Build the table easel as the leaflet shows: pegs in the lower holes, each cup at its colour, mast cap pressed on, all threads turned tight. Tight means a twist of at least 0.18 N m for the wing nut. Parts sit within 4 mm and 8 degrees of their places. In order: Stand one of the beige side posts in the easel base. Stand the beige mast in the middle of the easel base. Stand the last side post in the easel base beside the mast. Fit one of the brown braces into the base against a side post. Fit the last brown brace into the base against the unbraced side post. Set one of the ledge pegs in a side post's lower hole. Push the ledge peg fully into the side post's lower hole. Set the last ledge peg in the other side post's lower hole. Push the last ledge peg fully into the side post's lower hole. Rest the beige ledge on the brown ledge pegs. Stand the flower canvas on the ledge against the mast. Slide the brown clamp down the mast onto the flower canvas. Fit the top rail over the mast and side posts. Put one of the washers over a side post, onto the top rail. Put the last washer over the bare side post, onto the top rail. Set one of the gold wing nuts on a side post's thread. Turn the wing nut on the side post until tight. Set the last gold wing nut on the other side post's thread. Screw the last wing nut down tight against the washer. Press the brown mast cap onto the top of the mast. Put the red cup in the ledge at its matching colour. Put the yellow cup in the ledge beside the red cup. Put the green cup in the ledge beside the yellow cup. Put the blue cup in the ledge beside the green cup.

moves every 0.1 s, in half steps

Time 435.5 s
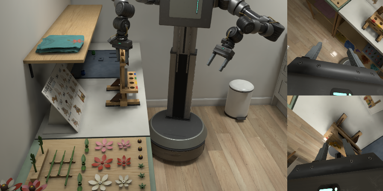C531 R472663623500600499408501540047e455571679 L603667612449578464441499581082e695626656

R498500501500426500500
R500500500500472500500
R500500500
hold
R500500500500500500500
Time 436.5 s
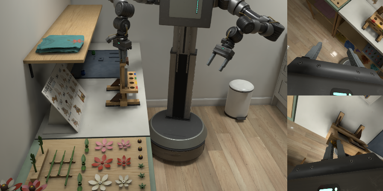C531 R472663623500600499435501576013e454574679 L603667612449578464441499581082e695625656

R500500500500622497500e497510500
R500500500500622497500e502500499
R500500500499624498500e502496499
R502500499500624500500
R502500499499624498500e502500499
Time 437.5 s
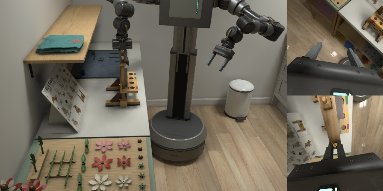C531 R472664623499600499600501504013e453576679 L603667612449578464441499581082e695626656

R500500500500574500500
hold
hold
R500500500500500500500
hold
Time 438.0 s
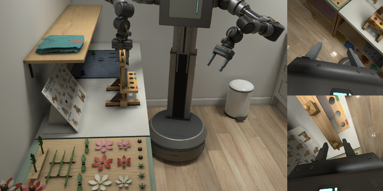C531 R472664623499600499598501482047e453577679 L603667612449578464441499581082e695626656

R500500500500492500500
R500500500500450500500
R500500500500404500500e506480501
R500500500500382500500
R500498500500378500500
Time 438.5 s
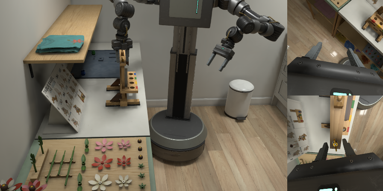C531 R472664623500600499588500548047e454574679 L603667612449578464441499581082e695625656

R501500502501376502500
R500500500500376503500
R500500500498376501500e500492503
R500498500500376500500e497500502
R498500501500378500500e497506500
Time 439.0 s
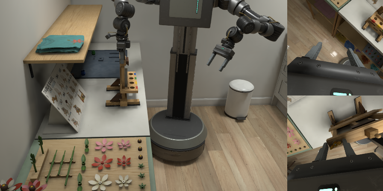C531 R472664623500600499506501600047e455571679 L603667612449578464441499581082e695625656

R498500501501378502500
R500500500500378503500e500500500
R502498499498374501500
R501500502500378500500e498500501
R498500501500384500461e500500500
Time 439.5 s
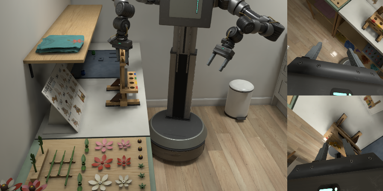C531 R472664623500600499408501540047e455570679 L603667612449578464441499581082e695625656

R498500501500426500500
R500500500500472500500
hold
hold
hold
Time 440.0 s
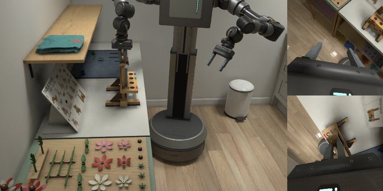C531 R472664623500600499402500518013e455570679 L603667612449578464441499581082e695626656

R500500500500508500500
R500500500500550500500
R500500500500596500504
R500500500499618498500
R500500500499622498500
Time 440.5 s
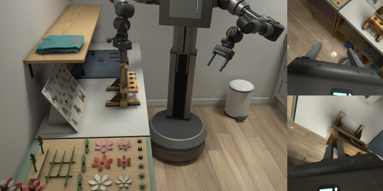C531 R472664623500600499435501576013e454574679 L603667612449578464441499581082e695626656

R500500500500624497500e497510500
R500500500500624497500
R502500499499622498500e500500500
R500500500499622498500e502496499
R500500500499622498500e502496499
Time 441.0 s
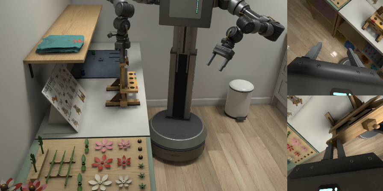C531 R472664623499600499540501592013e453575679 L603667612449578464441499581082e695625656

R500500500499624498500e500500500
R500500500499626498500e500500500
R502500499499616498500e500502500
R502500499499574498500
hold
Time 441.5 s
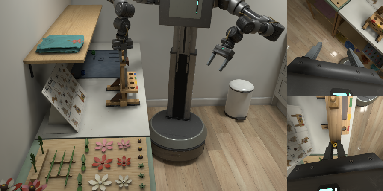C531 R472664623499600499596501527013e454576679 L603667612449578464441499581082e695626656

R499500498
hold
R500500500500500500500
R502500499500518500500
R502500499500564500500e503498498
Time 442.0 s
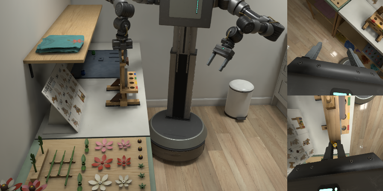C531 R472664623499600499598501522013e453576679 L603667612449578464441499581082e695626656

R499500498499586498500e503496498
R499500498499558498500
hold
hold
R500500500500500500534
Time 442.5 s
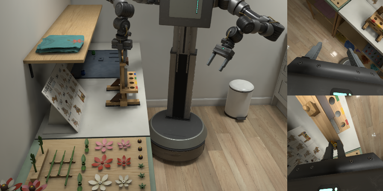C531 R472664623499600499598501481013e454576679 L603667612449578464441499581082e695626656

R502500499
hold
hold
hold
hold
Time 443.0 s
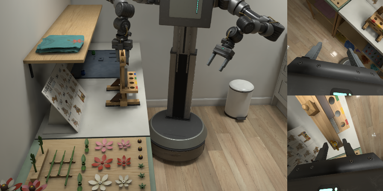C531 R472664623499600499598501481047e454576679 L603667612449578464441499581082e695626656

R498500501500496500500
R500500500500460500500
R500500500500412500500
R500498500500384500500e508474501
R498500501501376502500
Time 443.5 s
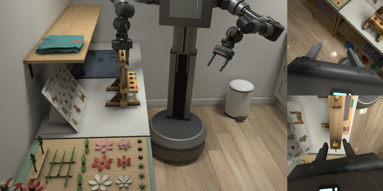C531 R472664623500600499590501544047e454573679 L603667612449578464441499581082e695626656

R500498500501378502500e506486501
R501500502500378500500
R500500500500376500500e497500502
R500500500498378501500
R500500500498378501500e500500500
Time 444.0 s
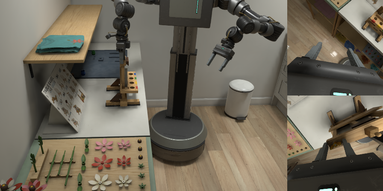C531 R472664623500600499500501600047e455571679 L603667612449578464441499581082e695625656

R500498500501378502500e500502500
R500500500501376502500
R500500500500376500500e498500501
R500500500500378500500e497502502
R498500501498380501461e497504500
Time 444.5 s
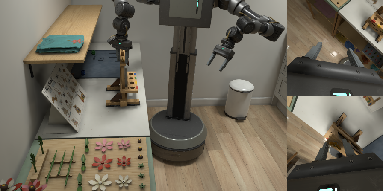C531 R472664623500600499410501544047e455571679 L603667612449578464441499581082e695626656

R500500500498416501500
R501500502500464500500
hold
hold
hold
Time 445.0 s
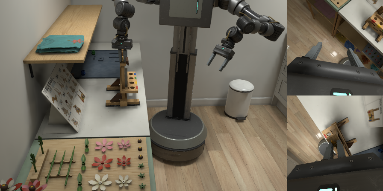C531 R472663623500600499402501518013e455571679 L603667612449578464441499581082e695625656

hold
hold
R498502501500508500500
R500502500500544500504
R500502500500584500500
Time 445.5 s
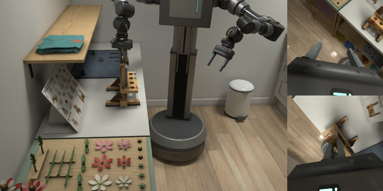C531 R472663623500600499407500538013e455571679 L603667612449578464441499581082e695625656

R500502500500604500500
R500502500500608497500
R500502500500610497500e493520500
R500502500499610498500e498502501
R500502500499610498500
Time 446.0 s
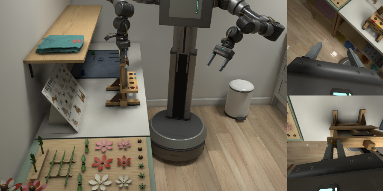C531 R472664623500600499480501598013e453575679 L603667612449578464441499581082e695626656

R500502500500608497500e500500500
R499502498500608497500
R500502497500610500500e503500498
R500502497500608500500e503500498
R502502499500608500500e504492499
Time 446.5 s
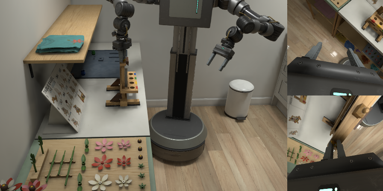C531 R472664624499600499571501571013e453576679 L603667613449578464441499581082e695625656

R500502497499606498500
R500502497499604498500e500500500
R500500500500500500500e500500500
hold
hold
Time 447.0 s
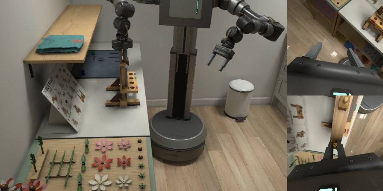C531 R472664624499600499588501548013e454576679 L603667612449578464441499581082e695626656

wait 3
R499500498
R499500498499500498500
R499500498499506498500
R499500498500514500500
R499500498500518500500
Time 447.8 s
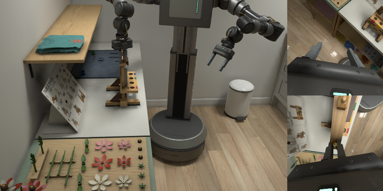C531 R472664623500600499590501543013e453576679 L603667612449578464441499581082e695626656

R502500499500518500500
R500500500500518500500
R500500500500516500500e501492502
R500500500500510500500
hold
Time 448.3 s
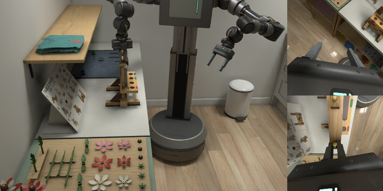C531 R472664623500600499595501531013e454576679 L603667612449578464441499581082e695626656

hold
hold
R500500500500506500500
R500500500500510500500
hold
hold
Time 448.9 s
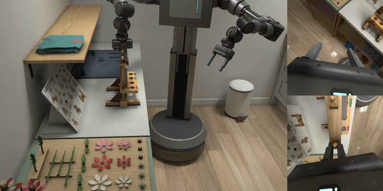C531 R472664623499600499596501528013e454576679 L603667612449578464441499581082e695626656

R500500500500504500523
hold
hold
hold
R500498500
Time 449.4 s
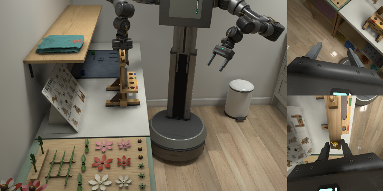C531 R472664623499600499596501527036e454576679 L603667612449578464441499581082e695626656

R500490500
R500480500
R500468500e504474505
R500462503e506462508
R501468502e506468505
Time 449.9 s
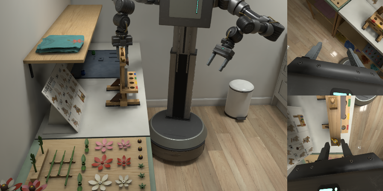C531 R472658623499600499596501526036e454571680 L603667612449578464441499581082e695626656

R500478500e504480505
R500490500
hold
hold
hold
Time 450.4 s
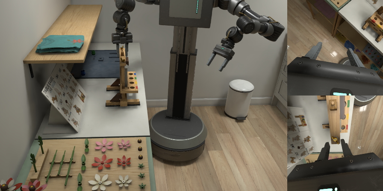C531 R472655623499600499596501526036e455568680 L603667612449578464441499581082e695626656

hold
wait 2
R502498499
R516490495499500498500
R536478488
R564462479499502498500e544472479
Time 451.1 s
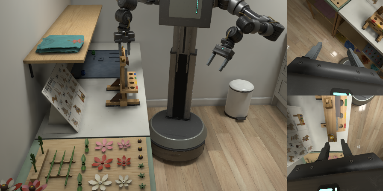C531 R477652622500600499596500526036e457567679 L603667612449578464441499581082e695626656

R588448471e565458473
R599444468499504498500e574460472
R595446470e572468476
R573458477499502498500e561470484
R545472486e542474493
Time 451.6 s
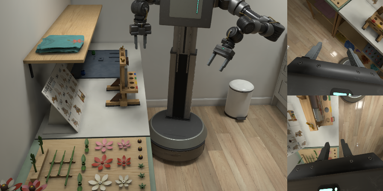C531 R499639614501600498597499524036e474558673 L604668612449578464441499581082e695626656

R518488494e522484499
hold
hold
R500500500
B500500499
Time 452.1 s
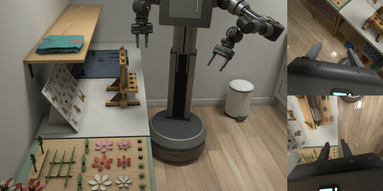C531 R501638614502600498597499524036e477556672 L603667612449578464441499581082e695626656

B500500491
B500500477
R496500501 L496500501 B500500460
R491502502499502498500 B500500446
R490502503 B500500437
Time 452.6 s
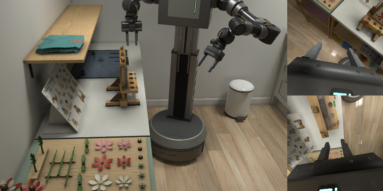C531 R483638625501600497599499510036e468556684 L584668610444578471453499588082e684626644

L494498502 B500500431
L498498501 B500500431
B500500436
B500500447
B500500459
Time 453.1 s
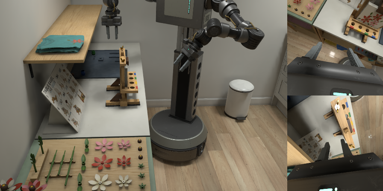C531 R456638649501600497599499488036e454556713 L552667613440578483473499596082e653626622

B500500474
R505498496 L504500499 B500500489
L506500498
hold
hold
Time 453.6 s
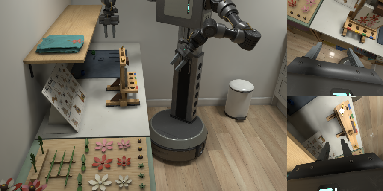C531 R452638655501600497599499484036e452556719 L546668614439578486477499597082e647626618

hold
hold
R510504497494498499500
R528508491488496501500
R555518483477490503500
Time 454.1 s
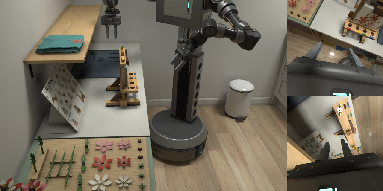C531 R455639653500600491599499486036e451556720 L546668614439578486477499597082e647626618

R577524476467486503500
R597530469457484500500
R613532464450482500500e474532512
R621532464447480500500e486538495
R623532464447480500500e495548481
